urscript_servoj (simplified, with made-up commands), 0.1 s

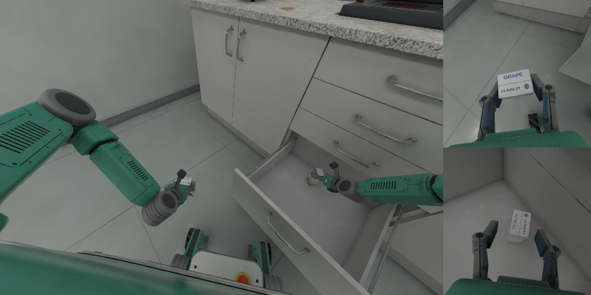R joints 76 38 33 71 -28 25 -25, 597 -440 116, 70 5 -71, 7 -100 -1, 68. L joints 80 30 37 129 1 84 -46, 377 212 231, 71 0 -71, 0 -100 0, 47. Torso joints 9. Base. Head 10 50. Camera 118 12 822, 63 11 -77, 17 -98 0
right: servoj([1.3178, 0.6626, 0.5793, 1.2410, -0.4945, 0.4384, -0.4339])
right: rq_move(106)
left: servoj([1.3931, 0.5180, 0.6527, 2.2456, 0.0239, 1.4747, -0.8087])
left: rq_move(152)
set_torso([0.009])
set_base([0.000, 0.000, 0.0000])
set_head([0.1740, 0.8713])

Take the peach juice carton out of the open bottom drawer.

right: servoj([1.2318, 0.6185, 0.6424, 1.0929, -0.5699, 0.3729, -0.3690])
left: servoj([1.3933, 0.5180, 0.6527, 2.2472, 0.0232, 1.4770, -0.8086])
left: rq_move(156)
set_base([0.000, 0.000, -0.0002])
set_head([0.1723, 0.8717])
